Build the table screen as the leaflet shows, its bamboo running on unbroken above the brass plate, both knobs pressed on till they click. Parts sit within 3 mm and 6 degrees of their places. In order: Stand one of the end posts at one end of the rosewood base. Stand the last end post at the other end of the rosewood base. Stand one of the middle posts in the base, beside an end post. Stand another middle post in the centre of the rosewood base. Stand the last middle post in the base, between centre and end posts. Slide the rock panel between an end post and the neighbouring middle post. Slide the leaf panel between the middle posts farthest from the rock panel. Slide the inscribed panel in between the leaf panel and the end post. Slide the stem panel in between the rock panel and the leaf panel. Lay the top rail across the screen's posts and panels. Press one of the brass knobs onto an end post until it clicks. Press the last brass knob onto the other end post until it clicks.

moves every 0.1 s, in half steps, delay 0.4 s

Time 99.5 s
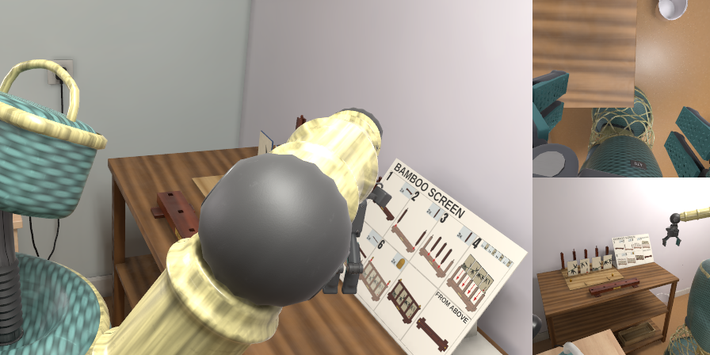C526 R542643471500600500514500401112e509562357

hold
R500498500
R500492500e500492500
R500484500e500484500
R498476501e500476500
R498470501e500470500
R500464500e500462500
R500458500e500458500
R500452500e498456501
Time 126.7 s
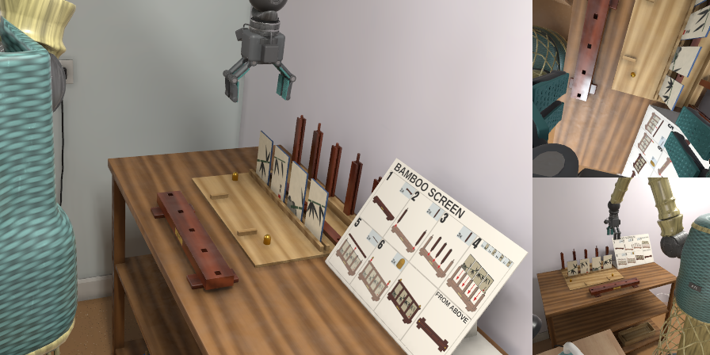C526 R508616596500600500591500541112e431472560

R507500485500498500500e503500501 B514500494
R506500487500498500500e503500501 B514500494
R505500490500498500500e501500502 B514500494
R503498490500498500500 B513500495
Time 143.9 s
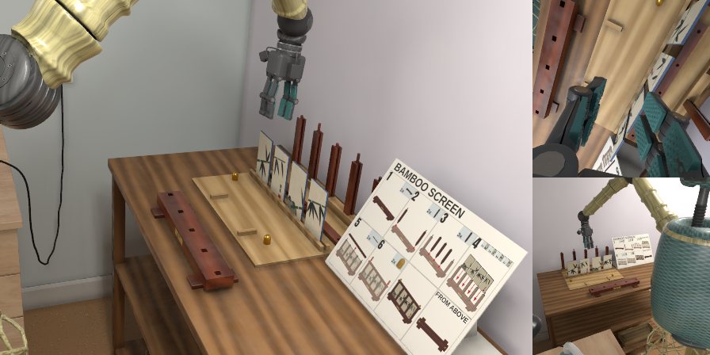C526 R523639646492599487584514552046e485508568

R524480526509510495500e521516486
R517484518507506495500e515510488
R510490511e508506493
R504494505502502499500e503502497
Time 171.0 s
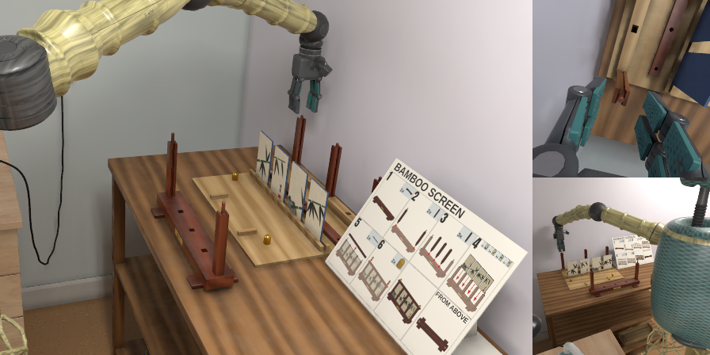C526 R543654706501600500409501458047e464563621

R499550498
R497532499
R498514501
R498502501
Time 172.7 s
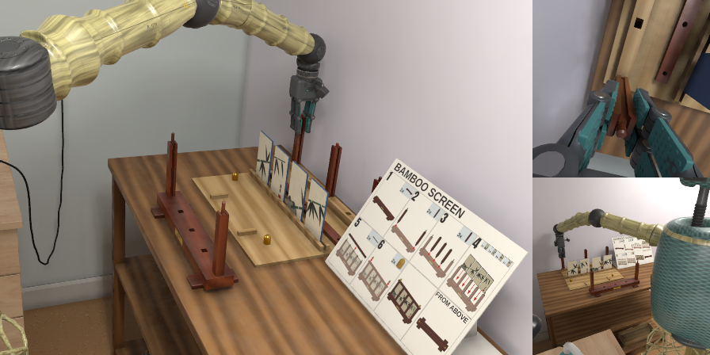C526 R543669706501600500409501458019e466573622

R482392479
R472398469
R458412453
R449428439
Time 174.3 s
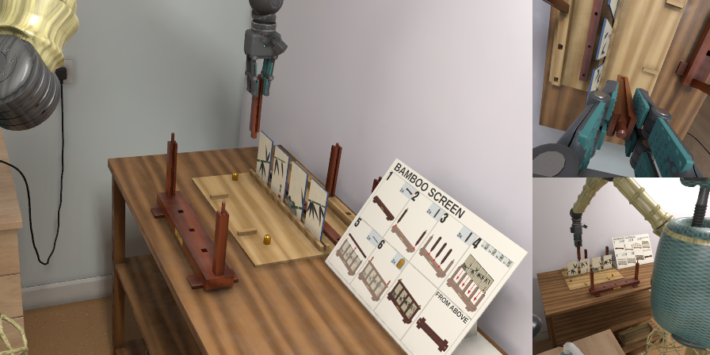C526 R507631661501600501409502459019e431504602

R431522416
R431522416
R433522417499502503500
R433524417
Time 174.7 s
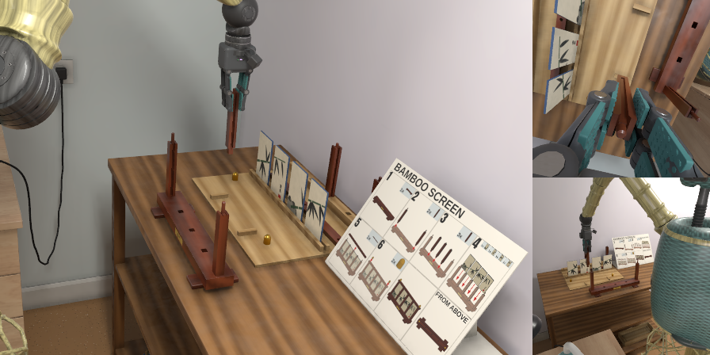C526 R492636642501600501409502459019e423494594

R440528425
R449532439
R465538459
R482536479
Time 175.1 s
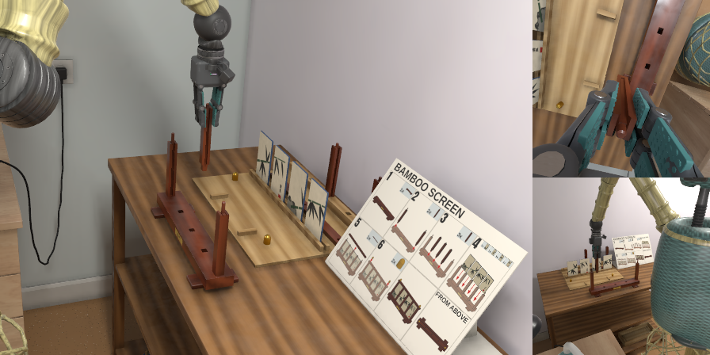C526 R477642624501600501408501460019e418487586

R493522492
hold
hold
hold
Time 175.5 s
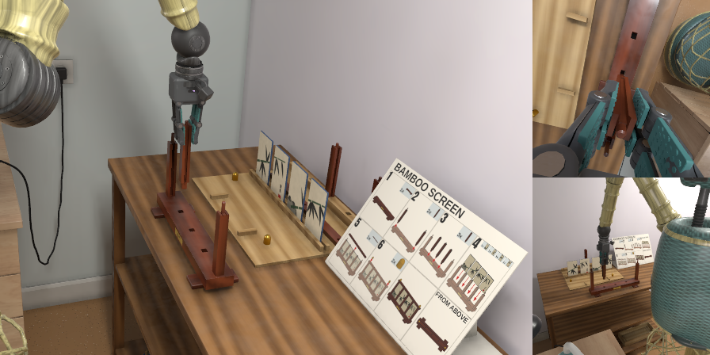C526 R468649612500600501408501460019e420485583

hold
hold
R503500501
hold
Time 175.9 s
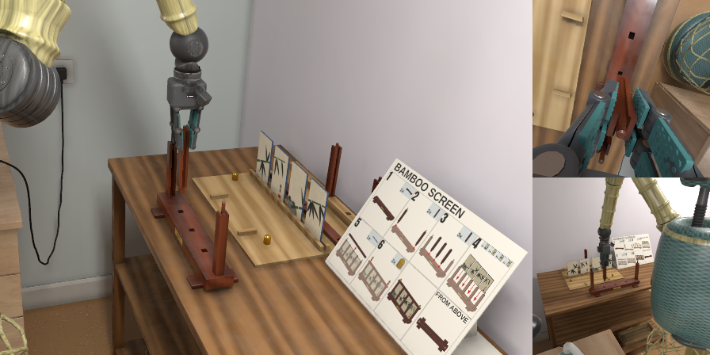C526 R467651612500600500408500460019e422486584

hold
R500500500
hold
hold
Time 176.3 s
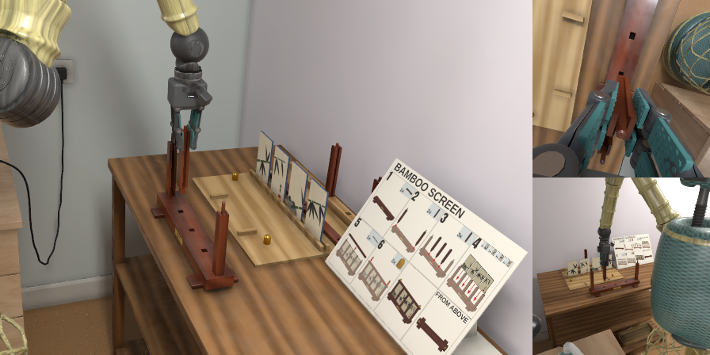C526 R468651612500600500408500460019e422486584

R499516503
R497534503
R499546504
R499546504
R498538501
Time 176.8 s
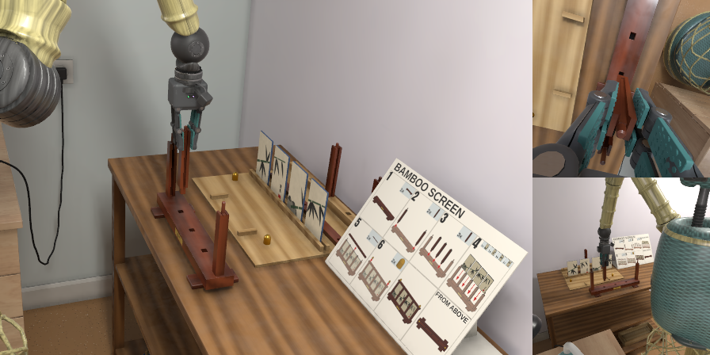C526 R468652612500600501408501460019e422486584

R497528499
R497520499
R498518501
R498518501
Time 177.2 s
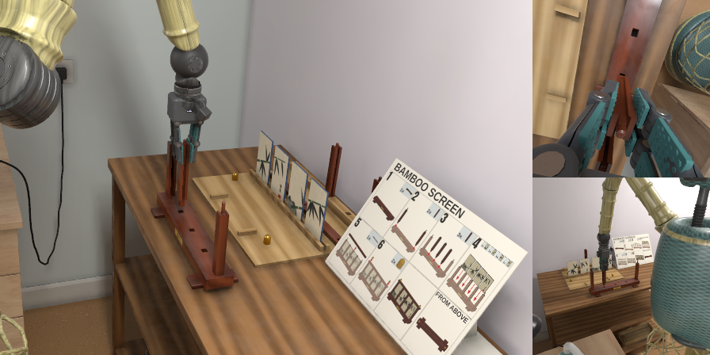C526 R467662613500600500408500460019e429491589

R500518500
R500516500
R499514498
hold
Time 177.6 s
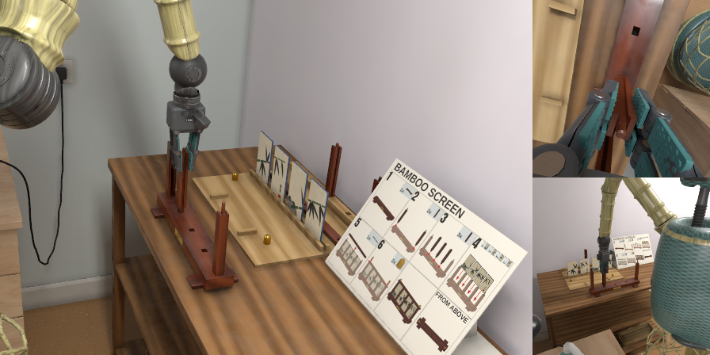C526 R467667613500600500408500460019e434495592

R500502500
hold
hold
R500500500
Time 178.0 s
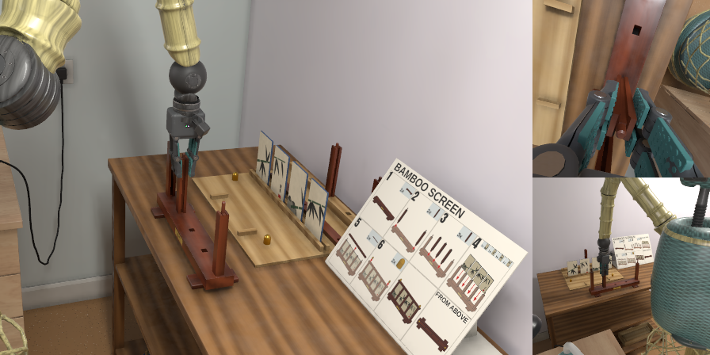C526 R467670613500600500408500460019e437497593

hold
hold
hold
R498500501500500500515
hold
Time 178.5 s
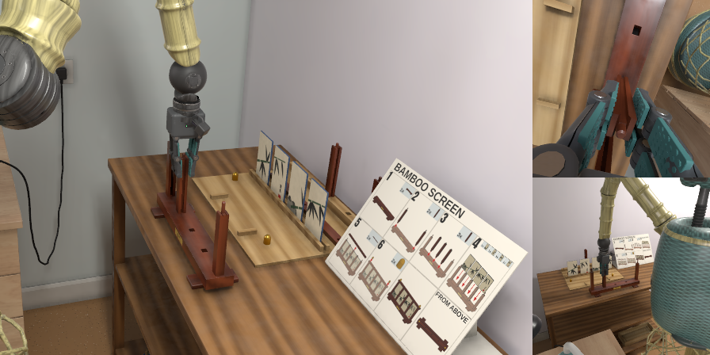C526 R467670613500600500408500460019e437498594

R500500500
hold
hold
hold
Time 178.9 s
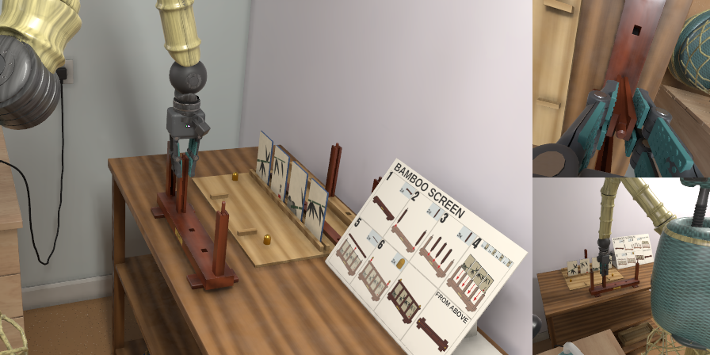C526 R467670613500600500408500460023e437498593

hold
hold
R497498499
hold
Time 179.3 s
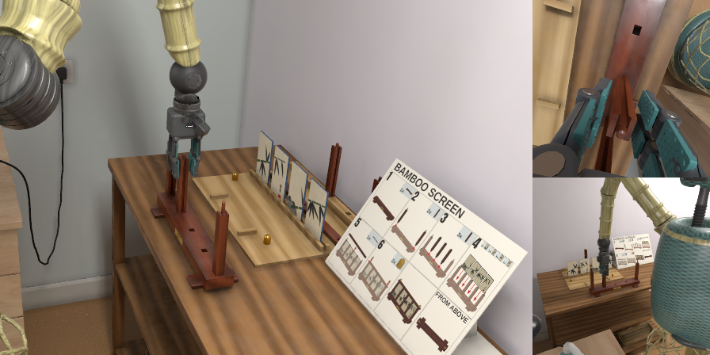C526 R467670613500600500408500460034e437498593

hold
hold
hold
hold
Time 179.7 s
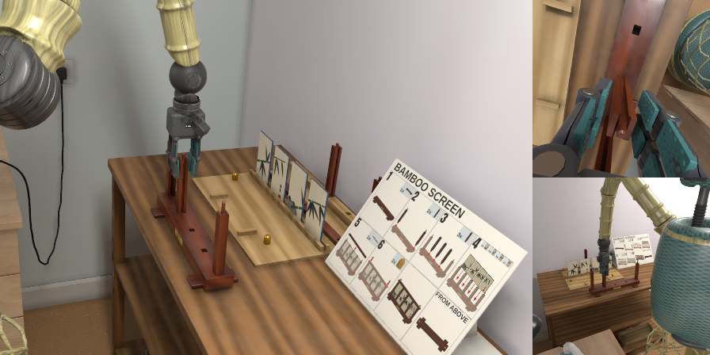C526 R467670613500600500408500460034e437497593

R500478500500500500512
R500454500
R500428500
R508414506
R541430520
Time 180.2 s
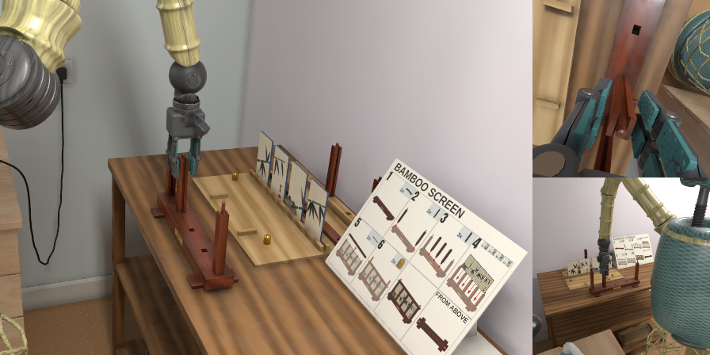C526 R467670613500600500408500460034e437497593

R573462534
R593488544
R599498546
R593498542
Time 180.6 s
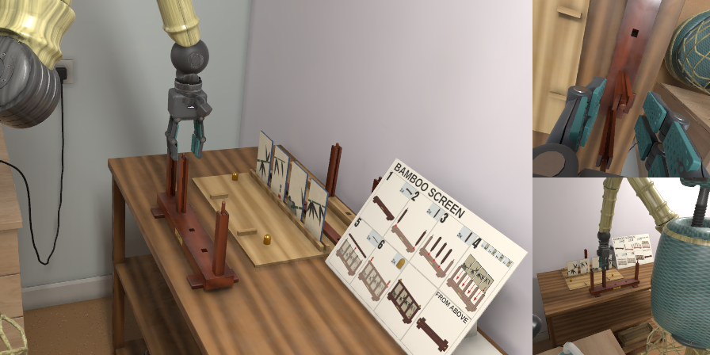C526 R468655613500600501408500460046e425489587

R590496541501498497500
R591498543
R595500543
R595500543e553538518
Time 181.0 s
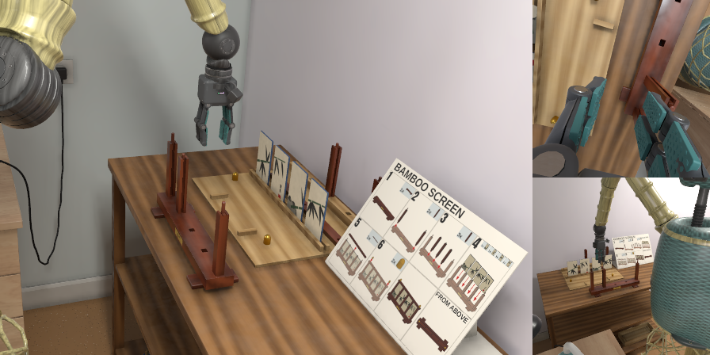C526 R487650622499600500408499460046e429492590

R593498542e555540517
R591496543e551542518
R591498543e551546518
R591500543e552548516
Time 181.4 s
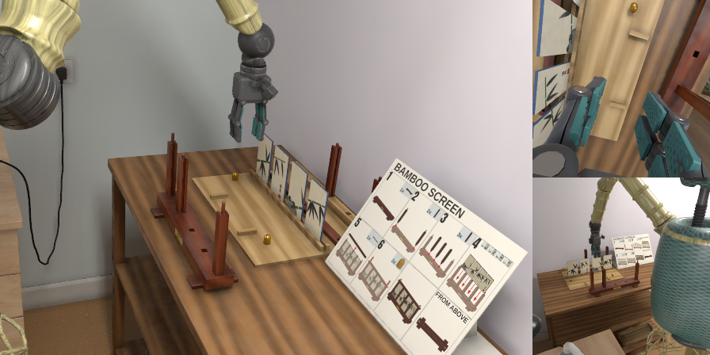C526 R507649631500600500409500459046e439499595

R593498544e553550513
R593496542
R592498540
R586500540
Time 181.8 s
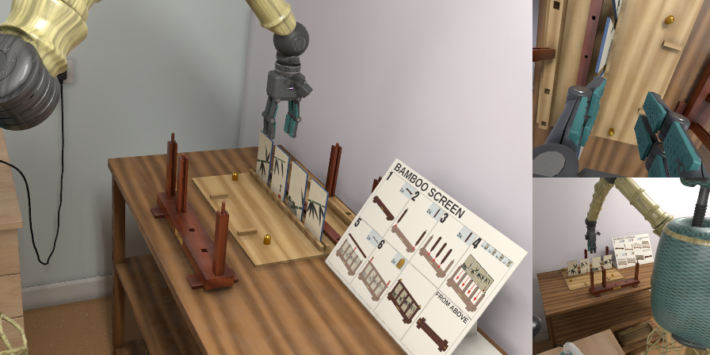C526 R527649640500600500409500459046e451509599

R579504538
R565512530
R551518525501498497500
R531522515
